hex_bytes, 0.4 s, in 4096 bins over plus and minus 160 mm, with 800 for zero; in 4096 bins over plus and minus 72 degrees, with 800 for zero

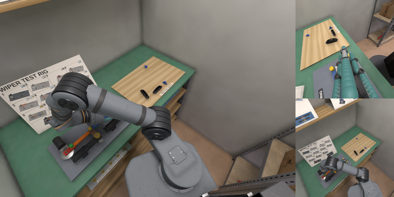R -133 619 407, 72 47 51, 69 -41 -60, 30. Camera 732, 0 79 61, 100 0 0

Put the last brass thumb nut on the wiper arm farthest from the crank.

8237D080E800800800FF9
